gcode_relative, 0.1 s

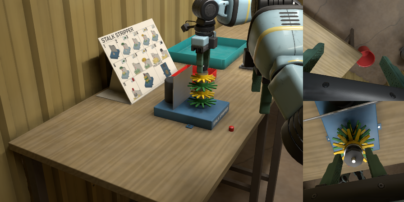R 549 -390 199, 0 -1 -100, -42 -91 1, 45. L 428 57 287, 0 0 -100, 0 100 0, 110. Base. Camera 586 820 629, 11 -90 -42, -99 -12 -2

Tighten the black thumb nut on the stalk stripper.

T1 G91 G1 X0.0 Y-0.8 Z0.3 A-0.1 B-0.2 C4.4 S5.4
